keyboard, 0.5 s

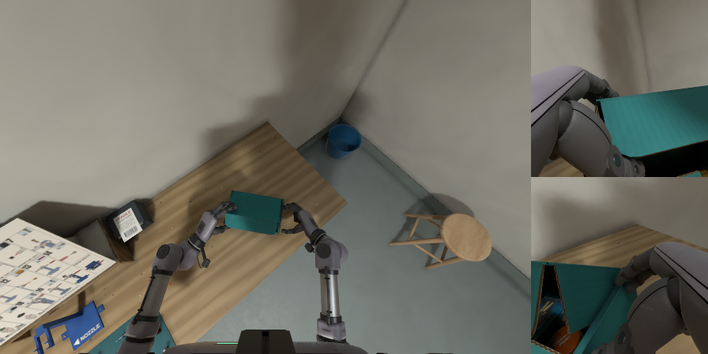R 79 775 116, -74 66 11, 7 -8 99, 77, tips 15 1 125, 25 92 126, 5 93 125, -11 40 66, -27 38 60. L -129 734 125, 72 52 45, -10 72 -69, 63, tips 16 -10 125, 24 -87 126, 5 -89 125, -12 -43 56, -28 -39 51. Base. Head 0 69. Camera 851, 0 93 36, 100 0 0

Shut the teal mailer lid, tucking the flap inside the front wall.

R> x2 L> x2 thumb -1 3 0 middle 0 1 0 ring 0 2 8 little 0 1 6
